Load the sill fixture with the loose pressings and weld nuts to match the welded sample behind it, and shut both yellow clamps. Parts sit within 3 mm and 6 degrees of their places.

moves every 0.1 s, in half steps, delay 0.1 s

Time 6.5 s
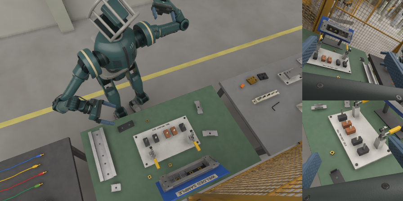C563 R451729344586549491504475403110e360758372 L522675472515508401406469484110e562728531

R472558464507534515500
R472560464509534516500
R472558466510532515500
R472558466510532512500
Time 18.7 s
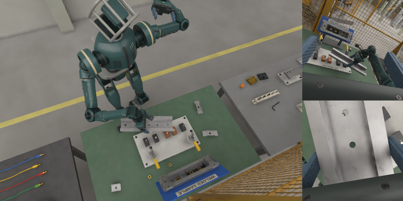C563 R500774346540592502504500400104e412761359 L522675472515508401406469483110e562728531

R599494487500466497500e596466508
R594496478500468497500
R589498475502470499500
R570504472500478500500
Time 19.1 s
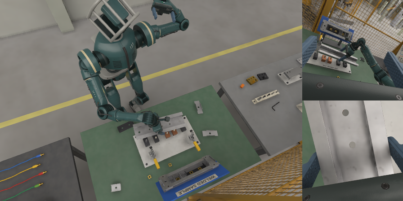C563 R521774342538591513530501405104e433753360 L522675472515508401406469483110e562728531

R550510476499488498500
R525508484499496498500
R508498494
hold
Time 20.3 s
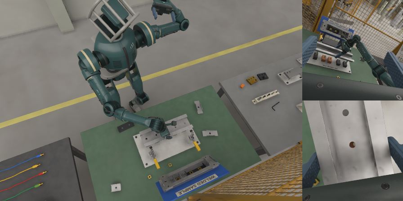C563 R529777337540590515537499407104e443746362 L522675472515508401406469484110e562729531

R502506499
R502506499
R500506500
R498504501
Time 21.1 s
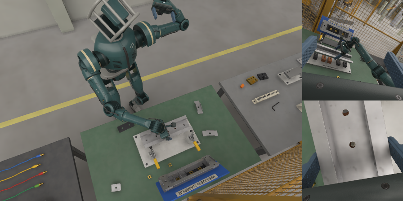C563 R529782336540591515537499407104e443747363 L522675472515508401406469484110e562728531

R498506501
R500506500
R500506500
R500506500
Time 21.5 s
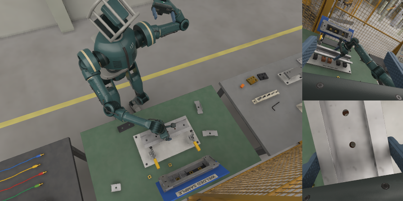C563 R529785336540590515537499407104e443748363 L522675472515508401406469483110e562728531

R499506498
R499506498
R499506498
R500506500
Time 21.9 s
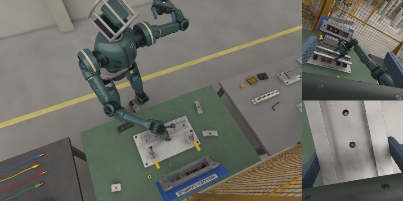C563 R529787336540590515537499407104e443749364 L522675472515508401406469483110e562728531

R500504500
R500504500
R500506500
R499506498
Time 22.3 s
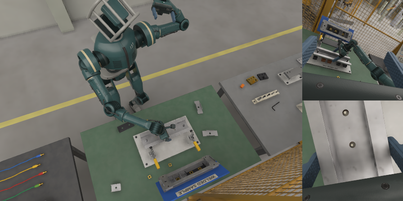C563 R530790336540590515537499407104e443750364 L522675472515508401406469483110e562728531

R499506498
R500506500
R500506500
R500506500
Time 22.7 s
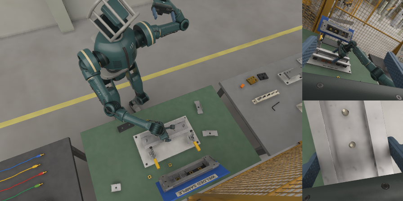C563 R530792336540591515537499407104e443751364 L522675472515508401406469483110e562728531

R500508500500500500510
hold
hold
hold
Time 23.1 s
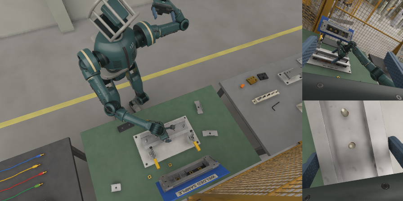C563 R530793336540591515537499407110e443751365 L522675472515508401406469484110e562728531

hold
hold
R500478500
R497454500500502500500
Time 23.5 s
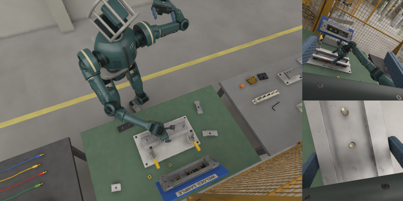C563 R530793336540591515537499407110e443751365 L522676472515508401406469484110e562729531

R480448501500510500500
R457464505498522501460e450528484
R440480506498532501460
R428494508501536502460
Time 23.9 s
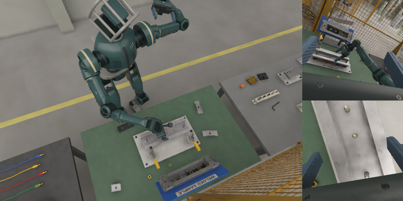C563 R523784337541591509526498404101e437752362 L522675472515508401406469484110e562729531

R424500509501538502460
R422502511500538503460
R424502509500538503460
R422504511503540503460
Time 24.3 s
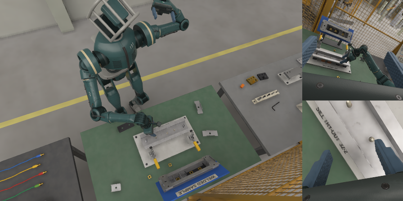C563 R507784340541591498498498400065e420761360 L522675472515508401406469484110e562729531

R424504512503538503461
R422504511501538502500
R422504511501538502500e439522515
R421504512503540503500
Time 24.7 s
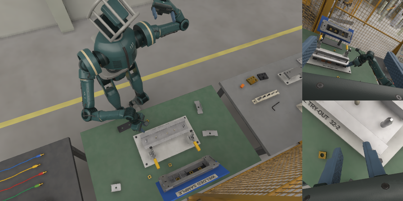C563 R490784342538592487470499405029e404766361 L522675472515508401406469484110e562729531

R421506512503540503500
R422506511501538502500
R422508511501538502500e435498513
R422510511503538503500e430482507
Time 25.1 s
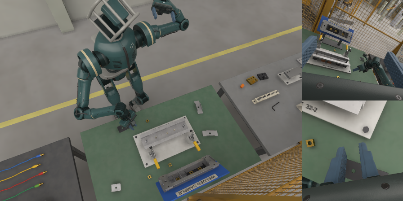C563 R473785345532592478443500418022e391769365 L522675472515508401406469484110e562729531

R422514511503538503500e430480510
R421518512501538502500
R424524509501538502500
R430528507503536503500
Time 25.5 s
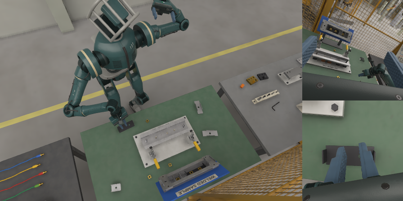C563 R456789348524593471422500437022e375766368 L522675472515508401406469484110e562729531

R446534504501530502500
R464534501501522502500
R484520500501512502500
R497506500
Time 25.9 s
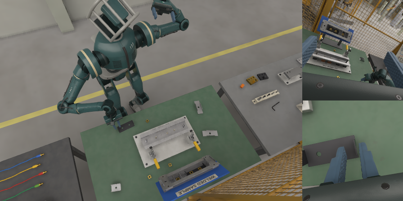C563 R445796349516593468411500454022e365765373 L522675472515508401406469484110e562729531

hold
R500500500
R500502500
R497518500500498500500
R497534500500496500500
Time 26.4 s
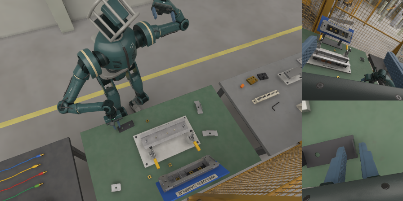C563 R445796349516593468411500454022e365765374 L522675472515508401406469484110e562728531

R499538498
R500532497
R503530497
R503526497
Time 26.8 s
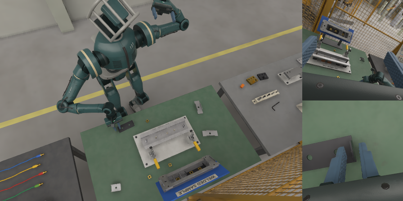C563 R445804348517593469412500453022e363766376 L522675472515508401406469484110e562728531

R502516499
R500506500
hold
R499500498500500500478
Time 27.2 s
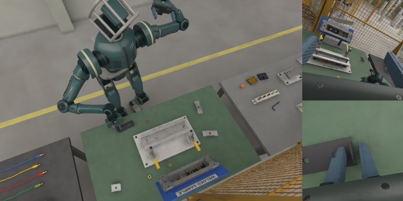C563 R446807348517593468412500453022e363767377 L522675472515508401406469484110e562728531

hold
R500500500
hold
hold
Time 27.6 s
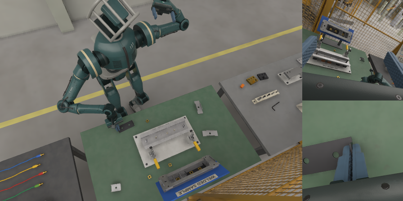C563 R445807348517593468412500453003e363767377 L522675472515508401406469484110e562728531

hold
R506478500
R515456503
R544442502499502498500
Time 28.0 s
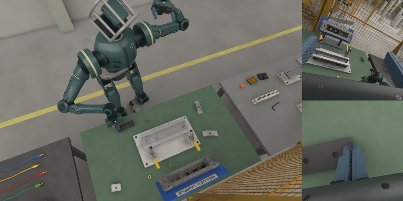C563 R446804348516593468412500453003e364767376 L522675472515508401406469484110e562729531

R574440503e586510453
R591442499500504500500e600488436
R596450492502504499500e600470436
R599458487e598458443
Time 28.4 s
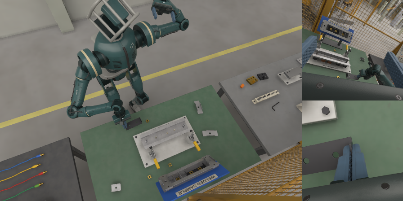C563 R462792348515593467411499455003e380767367 L522675472515508401406469483110e562728531

R599464484500502497500e594450450
R598468480e591444459
R600470479499502498500e591442468
R598474477499504498500e594456484
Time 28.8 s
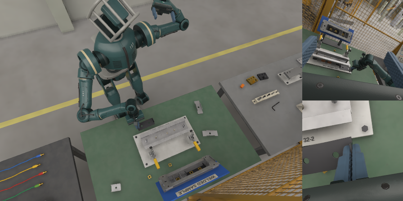C563 R483785343515593467409499458003e402757356 L522675472515508401406469483110e562728531

R600480476500504497500
R601486474500502497500
R600492476500502497500
R601500477500502497500
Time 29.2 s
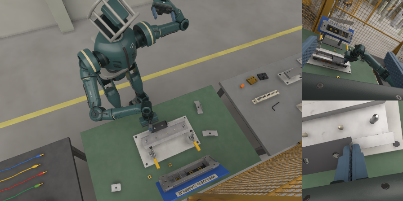C563 R505781338514593467408499460003e423749355 L522675472515508401406469483110e562728531

R598508480499502498500
R575520486
R547528494
R523522496
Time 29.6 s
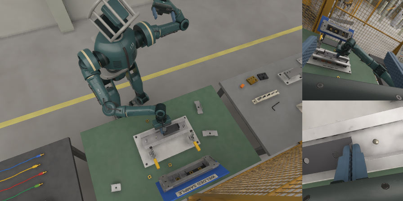C563 R523784333513593466407499462003e442744361 L523676472515508401406469483110e562728531

hold
R500502500502500499500
hold
hold
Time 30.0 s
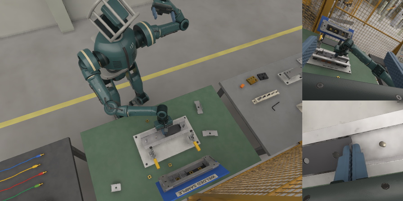C563 R525785333514593466408500462003e444745363 L522675472515508401406469483110e562729531

R498504501
R497508503
R497510503
R497510500
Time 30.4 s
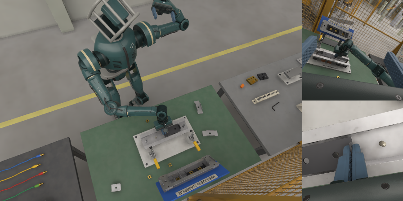C563 R524787333514593466408500462003e444745363 L522675472515508401406469484110e562729531

R498510501
R498510501
R500510500502500499500
R500510500
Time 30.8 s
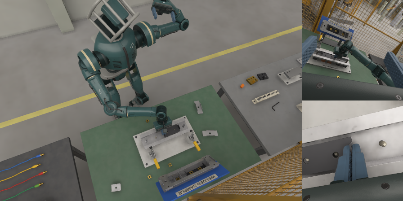C563 R524789333514593466408500462003e443746363 L522675472515508401406469484110e562729531

R501510502
R501510502
R500510500
R500510500
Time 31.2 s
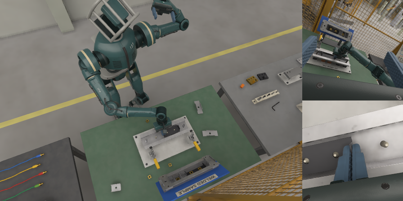C563 R524792333514593467407500462003e443747363 L522675472515508401406469484110e562729531

R500510500500500500500
R500510500
R500510500
R500510500500500500510
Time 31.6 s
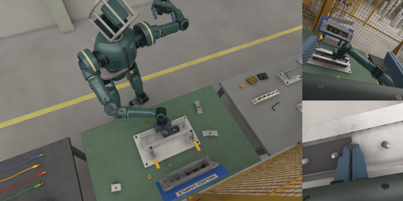C563 R524794333514593467407500462003e443748364 L522675472515508401406469484110e562729531

R500506500
hold
R500502500
hold
hold
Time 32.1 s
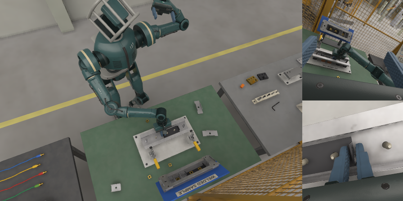C563 R524796333514593467407500462013e444749364 L522675472515508401406469484110e562729531

R500478500
R500452500
R499426498
R500416500
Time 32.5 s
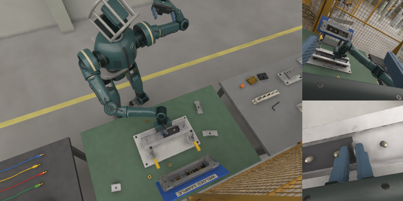C563 R524789333514593467407500462013e444747363 L522675472515508401406469484110e562729531

R500424500
R500440500
R500466500
hold
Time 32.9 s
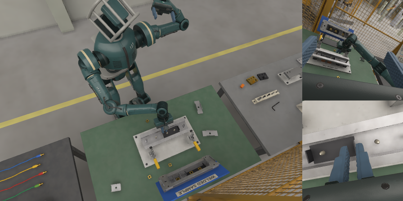C563 R524773333514593467407500462013e445739361 L522675472515508401406469484110e562729531

R500500500
hold
hold
B505496500
B514490500
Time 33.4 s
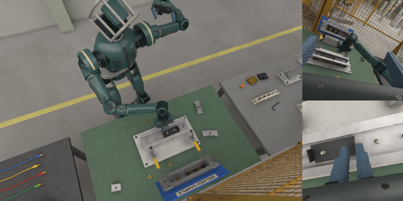C563 R524773333514593467407500462013e445739361 L522675472515508401406469484110e562729531

B524482500
B533476500
B540471500
B543469500
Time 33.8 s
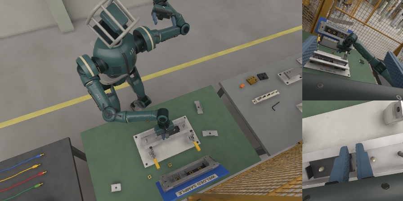C563 R524773319514593467407500462013e445739349 L522675458515508401406469484110e562729519

B545467500
B544468500
B542470500
B536474500
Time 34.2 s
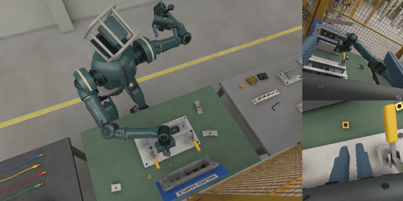C563 R525773295514593467407500462013e445739325 L523675434515508401406469484110e563729495

B529479500
B520485500
B510492500
hold
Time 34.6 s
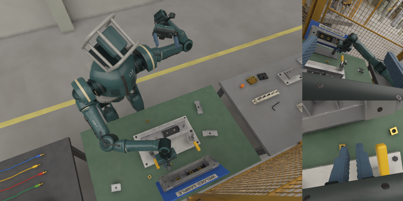C563 R525773280514593467407500462013e446739309 L523675419515508401406469483110e563729479

hold
hold
hold
hold
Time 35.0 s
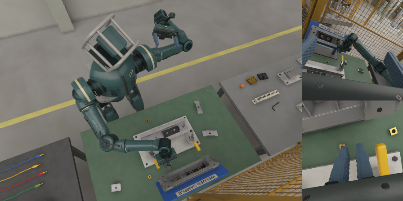C563 R525773281514593467407500462013e446739308 L523675420515508401406469484110e563729478

hold
R497498500
R484490493500494500500
R467482486500486500540
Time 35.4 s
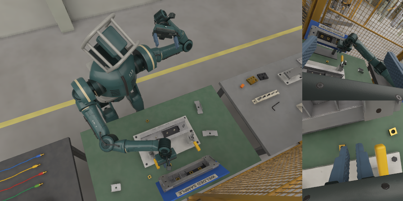C563 R524773281514593467408500461013e445739308 L523675420515508401406469484110e563729478

R451470479499476498540
R440462472499468498540
R430468470499466498534
R427480470499466498500
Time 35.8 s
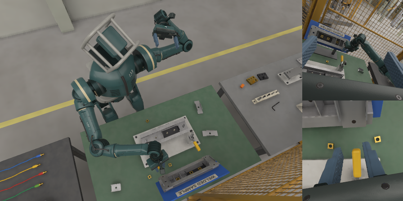C563 R513766276521593469417500444038e434738302 L523675420515508401406469484110e563729478

R424494470500466500500
R423504471500464500500
R426514471499464498500
R424524472499466498500
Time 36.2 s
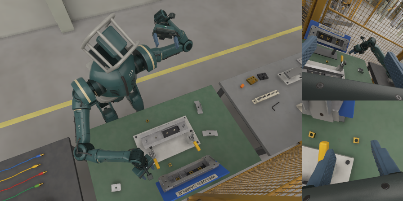C563 R496765270529592475435500424058e414739297 L523675420515508401406469484110e563729478

R424532472499466498500
R427536473500464500500
R431538474500464500500
R430542476500464497500
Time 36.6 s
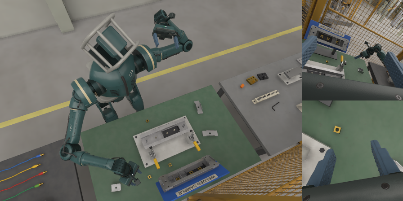C563 R480772264535592483457500410058e395742297 L523675420515508401406469484110e563729478

R431546477500464497500
R432546479500466500500
R432548479500466500500
R432548479500464497500
